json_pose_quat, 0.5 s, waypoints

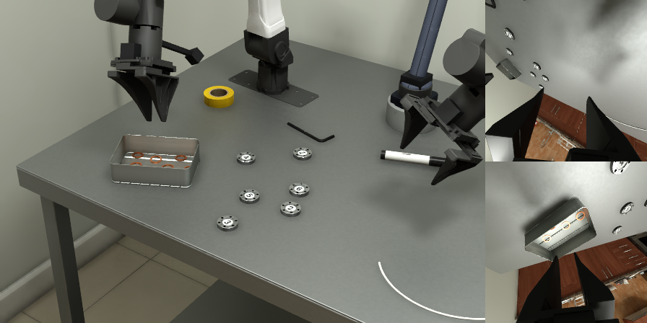R 423 -269 97, 43 30 -85, -24 95 21, 28. L 261 162 97, 44 -46 -77, 21 89 -40, 75. Camera 1264 657 771, -64 -56 -53, -65 76 0
{"right": {"position": [0.423, -0.269, 0.097], "rotation": [0.239, -0.092, 0.957, 0.133], "gripper": 0.028}, "left": {"position": [0.261, 0.162, 0.097], "rotation": [0.249, 0.052, 0.940, -0.229], "gripper": 0.075}}

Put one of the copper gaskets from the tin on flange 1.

{"right": {"position": [0.431, -0.244, 0.075], "rotation": [0.233, -0.275, 0.931, 0.063]}}
